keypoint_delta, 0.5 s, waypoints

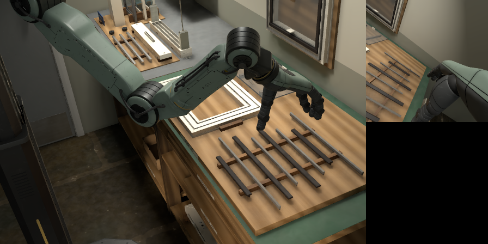R 193 652 923, 1 100 0, 93 -1 37, 115, tips 19 -13 148, 27 125 149, 5 126 150, -16 126 145. Base. Camera 979, -6 57 82, 100 10 0

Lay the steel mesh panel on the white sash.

R507504503498498499498500500t500500500 B494500500
